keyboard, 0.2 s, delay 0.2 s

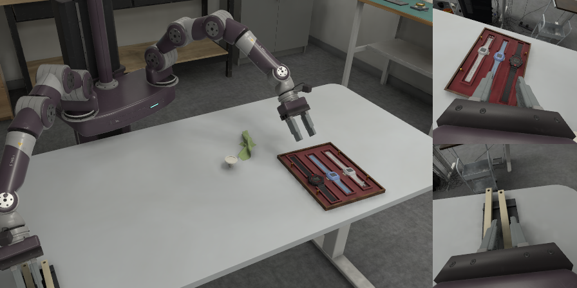R -424 838 618, 39 67 -64, -85 -1 -52, 26. L 304 755 1182, 39 69 -62, -84 -1 -54, 50. Base. Camera 869, 0 56 83, 100 -1 0

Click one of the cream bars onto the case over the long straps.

R> x26
